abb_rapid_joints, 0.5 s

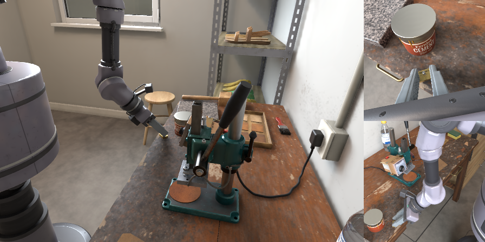R joints 53 66 119 155 53 -16, 357 -378 29, 49 -42 -76, -66 -75 0, 23. Torso joints 202. Camera -317 -715 447, 84 32 -45, 37 -93 3
MoveAbsJ [53.3,66.4,119.2,154.9,53.2,-15.9], vmax, fine, tool0;
g_MoveTo 23.0;
Set_torso [201.6];

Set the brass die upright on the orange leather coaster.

MoveAbsJ [53.8,64.7,121.2,154.5,53.5,-16.1], vmax, fine, tool0;
g_MoveTo 0.0;
